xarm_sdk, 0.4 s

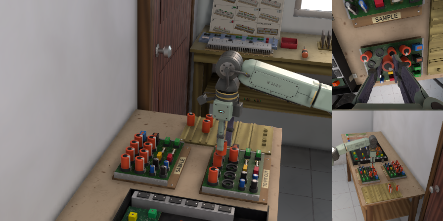R 838 -89 116, 0 -1 -100, -76 -65 1, 26. Base. Camera 1544 939 809, -40 -81 -43, -90 44 3
arm.set_servo_cartesian([837.5, -89.3, 116.0, 179.7, -0.2, -49.8])
arm.set_gripper_position(182)
base.move(0.0, 0.0, 0.0)

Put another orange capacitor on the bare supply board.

arm.set_servo_cartesian([858.4, -14.3, 88.2, 180.1, -0.2, -78.5])
arm.set_gripper_position(0)
base.move(0.0, 0.1, 0.0)
